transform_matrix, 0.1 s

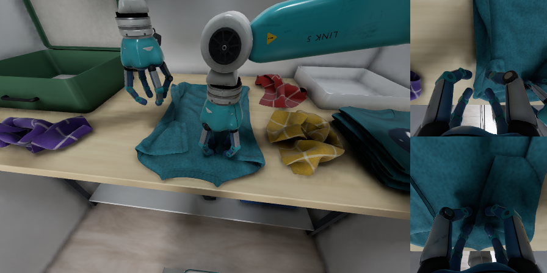R 409 -4 816, 0 0 -100, -73 -68 0, 36, tips 0 -24 123, 24 0 123, 0 25 123, -25 0 124. L 486 166 898, 0 0 -100, 69 -73 0, 36, tips 0 25 123, 25 0 123, 0 -25 123, -25 0 123. Base. Head 5 42. Camera 160 7 1069, 74 7 -67, 9 -100 0
right matrix: 0.682 -0.731 0.003 0.409 -0.731 -0.682 -0.004 -0.004 0.005 0.000 -1.000 0.816; gripper: 0.036; thumb: 0.000 -0.024 0.123; index: 0.024 0.000 0.123; middle: 0.000 0.025 0.123; ring: -0.025 0.000 0.124
left matrix: 0.728 0.686 0.004 0.486 0.686 -0.728 -0.002 0.166 0.002 0.004 -1.000 0.898; gripper: 0.036; thumb: 0.000 0.025 0.123; index: 0.025 0.000 0.123; middle: 0.000 -0.025 0.123; ring: -0.025 0.000 0.123
base: 0.000 0.000 0.000
head: 0.089 0.732

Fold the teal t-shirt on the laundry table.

right matrix: 0.682 -0.732 0.003 0.409 -0.732 -0.682 -0.003 -0.004 0.005 0.000 -1.000 0.816; gripper: 0.025; thumb: 0.000 -0.020 0.123; index: 0.019 0.000 0.123; middle: 0.000 0.019 0.122; ring: -0.019 0.000 0.123
base: 0.000 0.000 0.001
head: 0.088 0.730
